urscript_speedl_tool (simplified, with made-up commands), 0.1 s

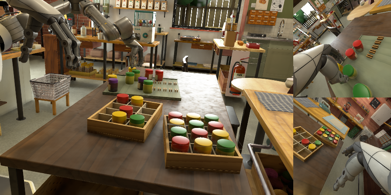R -212 111 563, 0 100 0, 98 0 -20, 104, tips 9 -10 133, 25 112 135, 6 113 135, -11 113 131. L -40 269 1356, 0 100 0, -50 0 -87, 52, tips 13 -17 134, 26 -85 136, 7 -85 136, -11 -43 71. Base. Camera 365, 2 32 95, 100 -6 0

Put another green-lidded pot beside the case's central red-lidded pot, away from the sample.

right: speedl(in_tool([0.000, 0.000, 0.000, 0.00, 0.00, 0.00]), a=5)
right: rq_move(0)
right: set_thumb([0.000, 0.000, 0.000])
right: set_index([0.000, 0.000, 0.000])
right: set_middle([0.000, 0.000, 0.000])
right: set_ring([0.000, 0.000, 0.000])
left: speedl(in_tool([0.000, 0.000, 0.000, 0.00, 0.00, 0.00]), a=5)
left: rq_move(127)
left: set_thumb([0.000, 0.000, 0.000])
left: set_index([0.000, 0.000, 0.000])
left: set_middle([0.000, 0.000, 0.000])
left: set_ring([0.000, 0.000, 0.000])
set_base([0.000, 0.000, 0.00])
